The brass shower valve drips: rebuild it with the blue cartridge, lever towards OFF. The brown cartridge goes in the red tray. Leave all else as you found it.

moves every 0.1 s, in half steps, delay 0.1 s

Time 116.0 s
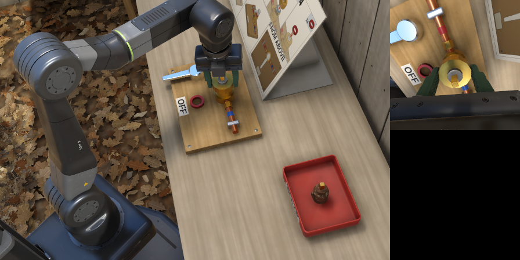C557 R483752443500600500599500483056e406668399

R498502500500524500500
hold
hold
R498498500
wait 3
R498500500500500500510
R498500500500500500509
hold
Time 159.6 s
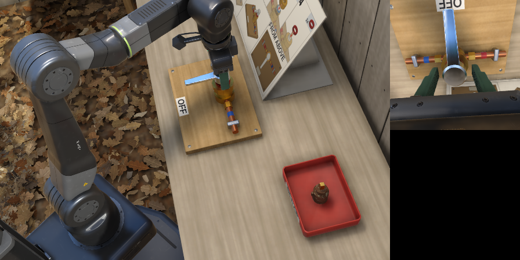C557 R483744443500600500480500598060e405667398

R494434499
R482414495
R465412493
R437426487
R423444485
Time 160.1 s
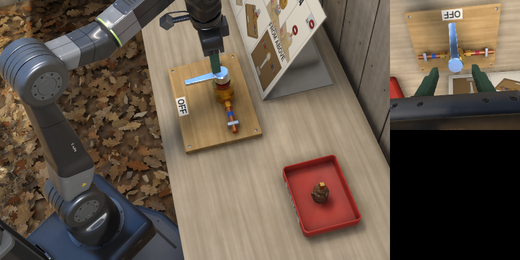C557 R478725442500600500480500598060e400666395

R432460484
R453476489
R477490495
hold
hold
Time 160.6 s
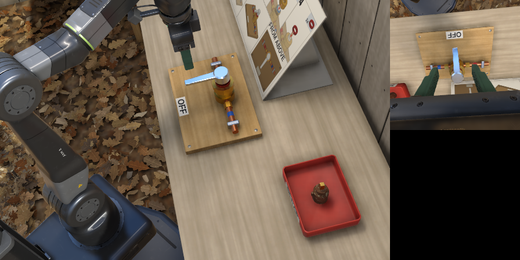C557 R464717439500600500480500598060e389664386

hold
hold
hold
hold
hold
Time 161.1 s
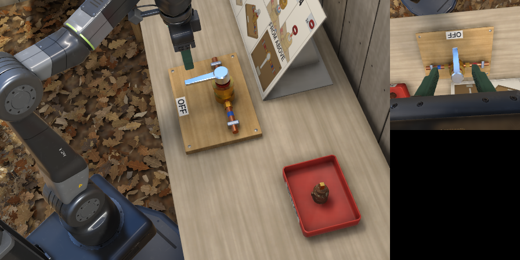C557 R465717439500600500480500598060e389664386

hold
hold
hold
hold
hold
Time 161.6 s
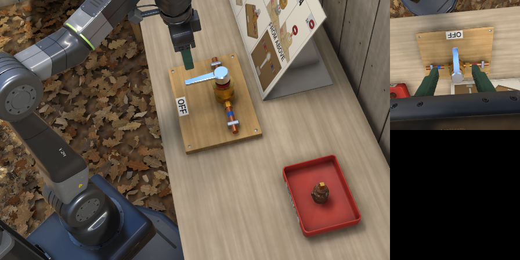C557 R465717439500600500480500598060e390664386

done
